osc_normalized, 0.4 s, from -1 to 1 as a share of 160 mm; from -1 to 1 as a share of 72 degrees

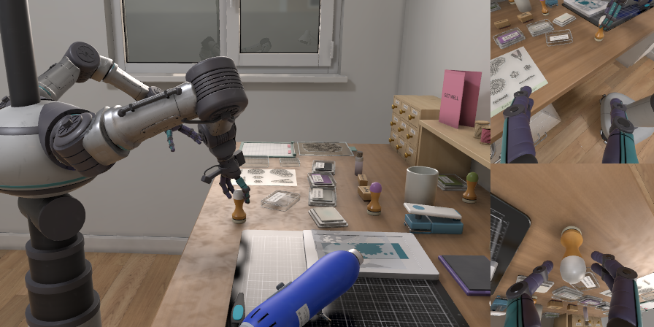R 351 -186 822, 35 0 -94, 1 100 0, 42, tips 0 -27 96, 8 26 97, -8 26 97. L 412 112 880, 12 -76 -64, -99 -9 -8, 83, tips 0 50 97, 8 -50 97, -8 -49 97. Camera -267 -919 1176, 63 72 -28, 75 -66 0

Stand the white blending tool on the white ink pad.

[0.000, 0.000, 0.000, 0.000, 0.000, 0.000, 0.35, 0.000, 0.029, 0.000, 0.000, -0.028, 0.000, 0.000, -0.028, 0.000, 0.000, 0.000, 0.000, 0.000, 0.000, 0.000, -1.00, 0.000, 0.000, 0.000, 0.000, 0.000, 0.000, 0.000, 0.000, 0.000]
